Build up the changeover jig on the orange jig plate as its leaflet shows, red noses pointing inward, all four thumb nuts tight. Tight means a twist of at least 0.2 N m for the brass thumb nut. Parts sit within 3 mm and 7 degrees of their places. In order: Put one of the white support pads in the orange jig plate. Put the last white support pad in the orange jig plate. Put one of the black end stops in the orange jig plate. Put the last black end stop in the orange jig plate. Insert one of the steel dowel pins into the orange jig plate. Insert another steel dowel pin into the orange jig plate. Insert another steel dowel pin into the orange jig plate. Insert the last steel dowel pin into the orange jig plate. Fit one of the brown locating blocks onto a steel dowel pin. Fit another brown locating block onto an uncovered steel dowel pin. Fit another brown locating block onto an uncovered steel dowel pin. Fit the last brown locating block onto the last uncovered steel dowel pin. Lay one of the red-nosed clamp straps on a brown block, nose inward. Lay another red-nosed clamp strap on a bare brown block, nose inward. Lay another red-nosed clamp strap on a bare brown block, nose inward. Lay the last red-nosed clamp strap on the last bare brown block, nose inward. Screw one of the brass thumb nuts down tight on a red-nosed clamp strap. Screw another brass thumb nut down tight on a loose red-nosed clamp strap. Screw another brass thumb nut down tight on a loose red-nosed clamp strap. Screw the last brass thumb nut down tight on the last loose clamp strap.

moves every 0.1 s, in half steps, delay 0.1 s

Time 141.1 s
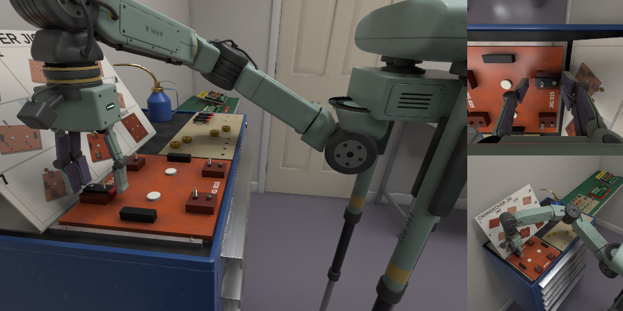C525 R449552333500600500401500511060e496514407

hold
R500492500
R500484500
R500472500
R501464501
R503466511
R507478522
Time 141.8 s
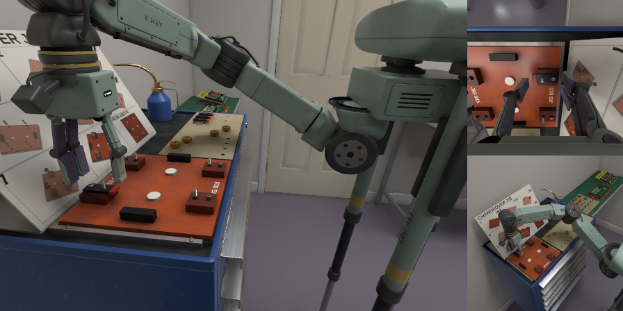C525 R449546334500600500401500511060e497512405

R511488545
R515496567
R521500591
R528502610
R529500617
